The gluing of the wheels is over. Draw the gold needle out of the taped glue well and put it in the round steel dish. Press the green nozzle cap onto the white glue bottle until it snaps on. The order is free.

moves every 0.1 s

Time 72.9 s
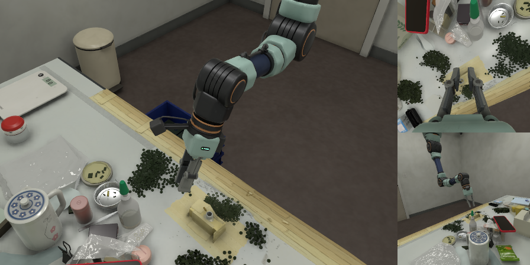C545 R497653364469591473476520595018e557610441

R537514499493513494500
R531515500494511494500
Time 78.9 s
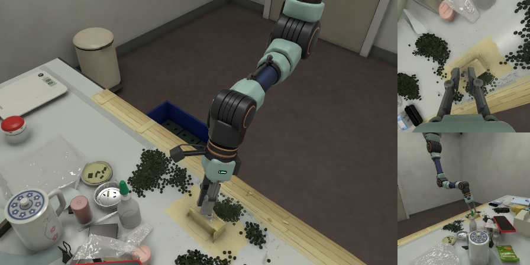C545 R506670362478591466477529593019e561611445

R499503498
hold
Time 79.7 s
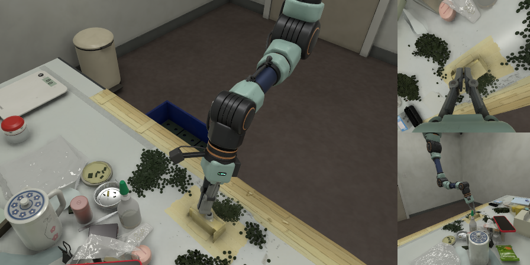C545 R506671361477591466477529593004e561611445

hold
R499498500500500500497
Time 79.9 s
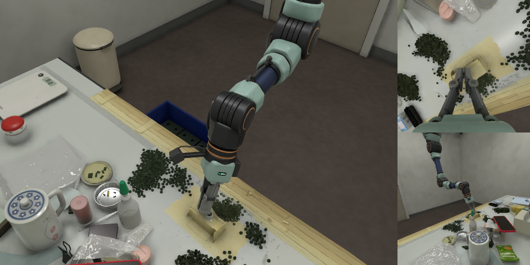C545 R506671361477591466477529593004e561611445

R499496500
R498494500
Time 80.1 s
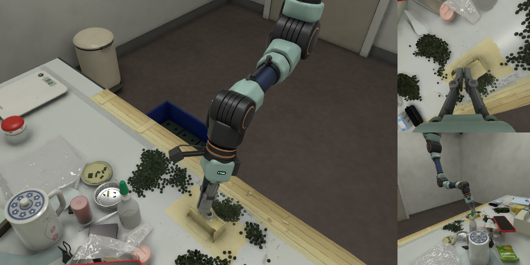C545 R506670361477591466477529593003e561611445

R497493501
R496489501
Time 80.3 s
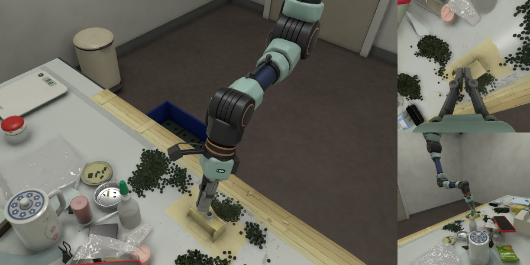C545 R505668361477591466477529593003e561611445

R495486502
R492484506500502499500
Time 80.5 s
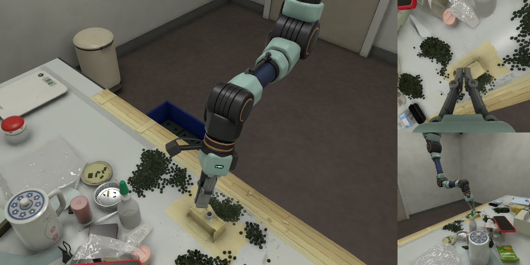C545 R504665362478591466477529593003e561611445

R487484511499506498500
R482487518497510497500
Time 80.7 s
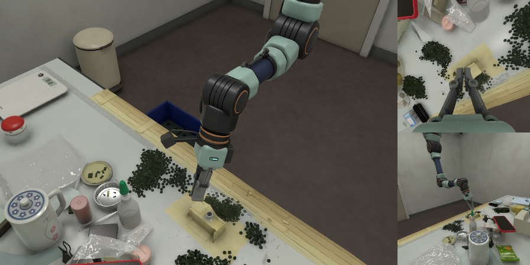C545 R501661365477591466483531594003e560611445

R477491524496514495500
R474495527495517494500
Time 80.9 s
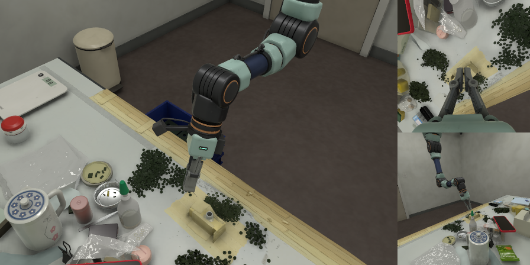C545 R496660370478591465494534594003e560611447

R470497525495518495500
R468499523495518495500
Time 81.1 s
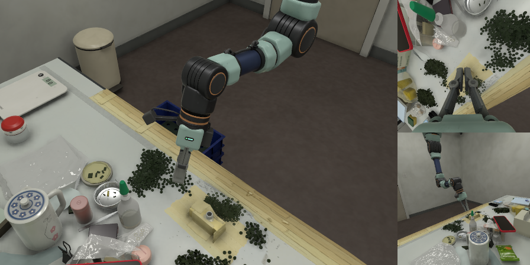C545 R490659375477591465507538592003e559611448

R466501520495517494500
R464503516495518494500
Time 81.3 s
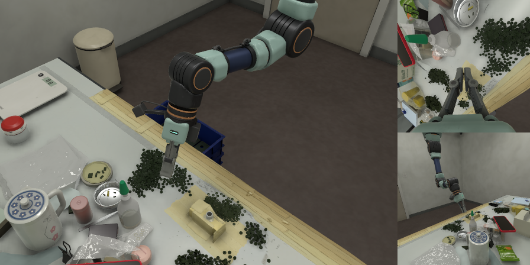C545 R482660379477590464520541589003e557611448

R464506513495518495500
R464508509495518495500
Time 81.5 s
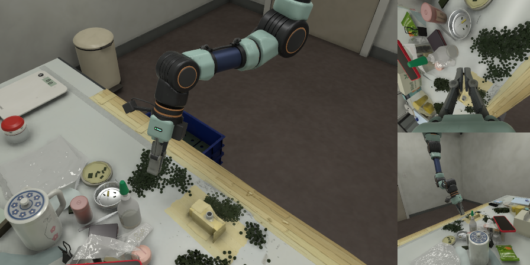C545 R475661382475590464533543584003e553610446

R463510506495518494500
R462511502495517495500
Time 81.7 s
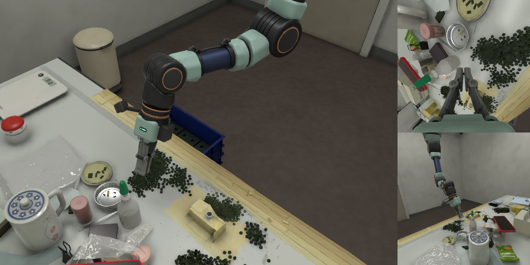C545 R467664382475590464546544577003e548608444

R462513499495517495500
R466513495496516495500
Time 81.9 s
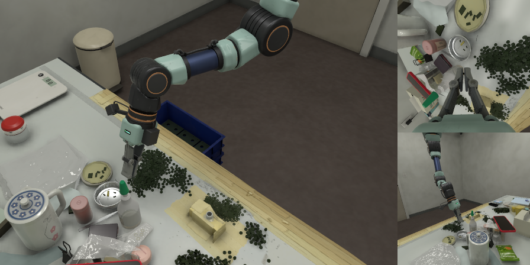C545 R459666382474589463556545570003e542606442

R469513493496514496500
R475512492497510497500
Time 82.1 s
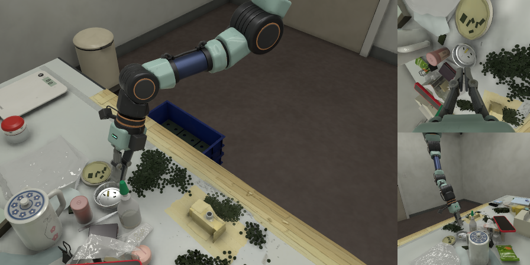C545 R453669381474589463564545563003e536603439

R481511492498506499500
R488507494
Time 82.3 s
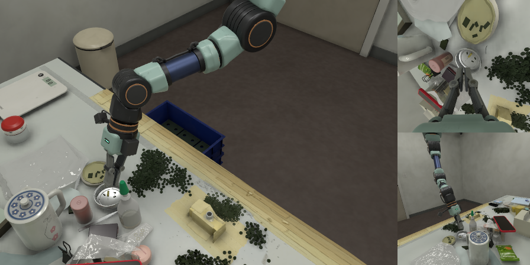C545 R450671379473589463566545560003e531600437

R493504496
hold
